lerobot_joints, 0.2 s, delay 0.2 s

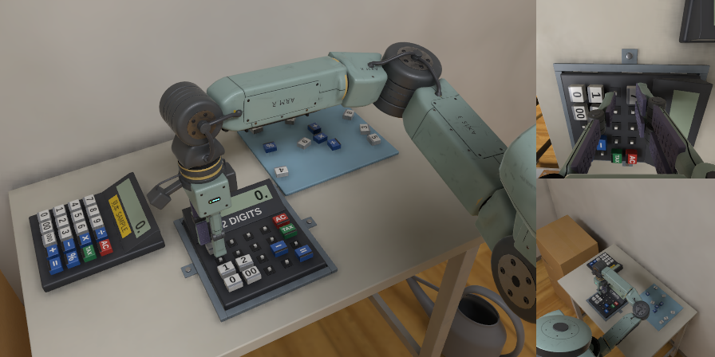R joints 6 102 -79 103 -74 97 5, 550 353 877, -4 0 -100, 100 6 -4, 27. Torso joints 568. Base. Camera -9 459 1510, 70 -26 -67, -38 -92 -4
{"j1.pos": 6.3, "j2.pos": 101.8, "j3.pos": -79.3, "j4.pos": 102.7, "j5.pos": -73.6, "j6.pos": 97.3, "j7.pos": 5.2, "grip.pos": 22, "t1.pos": 568.3, "forward.pos": 0.0, "left.pos": 0.0, "turn_left.pos": 0.0}

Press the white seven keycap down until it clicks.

{"j1.pos": 6.2, "j2.pos": 100.8, "j3.pos": -80.4, "j4.pos": 103.9, "j5.pos": -74.1, "j6.pos": 96.4, "j7.pos": 6.2, "grip.pos": 22, "t1.pos": 568.2, "forward.pos": 0.0, "left.pos": 0.1, "turn_left.pos": 0.0}
